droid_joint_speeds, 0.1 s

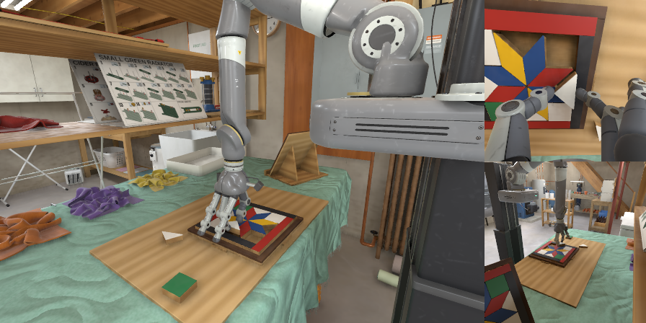R joints 5 56 4 126 20 -3 -107, 431 2 866, 1 4 -100, 9 100 4, 39, tips 0 -33 176, 30 115 165, 0 29 178, -30 115 165. Torso joints 969. Base. Camera 37 599 1259, 50 -83 -26, -86 -51 -2

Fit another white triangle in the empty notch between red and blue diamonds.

[0.01, 0.03, 0.01, 0.00, 0.00, -0.04, 0.01, 0.77, 0.000, 0.000, 0.000, 0.000, 0.000, 0.000, 0.000, 0.000, 0.000, 0.000, 0.000, 0.000, 0.000, 0.000, 0.000, 0.00]
